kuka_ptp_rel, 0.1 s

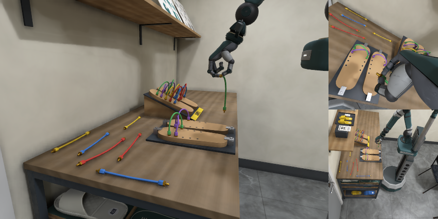R joints -5 15 145 -3 14, 405 51 243, -23 13 -97, 96 -12 -24, 2, tips 19 34 106, 18 56 108, 6 45 64. Torso joints 788. Base. Camera 219 822 307, 48 -84 -25, -87 -50 1

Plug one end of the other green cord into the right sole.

PTP_REL {A1 -1.62, A2 2.83, A3 -0.04, A4 -3.69, A5 1.77}
GRIP(0.2)
